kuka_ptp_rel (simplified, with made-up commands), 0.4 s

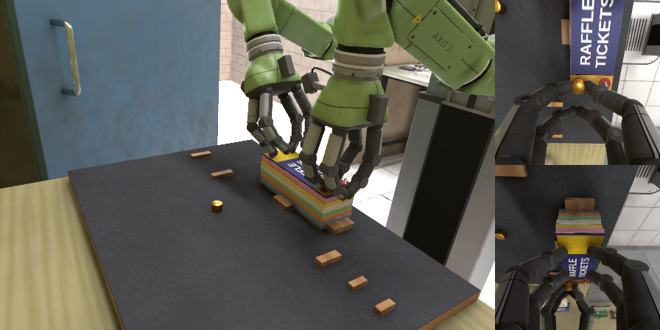R joints -11 -8 48 72 163 132 -30, 473 10 999, -3 51 -86, -100 -6 0, 23, tips 19 -19 146, 18 20 146, -18 20 147, -18 -20 147. L joints -7 -5 47 75 109 160 117, 489 145 996, 0 0 -100, -100 0 0, 10, tips 19 14 146, 18 -13 146, -18 -6 145, -18 5 145. Torso joints 824. Base. Camera 838 465 1235, -48 -76 -43, -86 51 6

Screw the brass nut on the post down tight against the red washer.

R: GRIP(28.8)
L: PTP_REL {A1 -0.58, A2 -0.16, A3 6.23, A4 -9.06, A5 7.68, A6 -8.52, A7 -41.00}
L: GRIP(0.0)
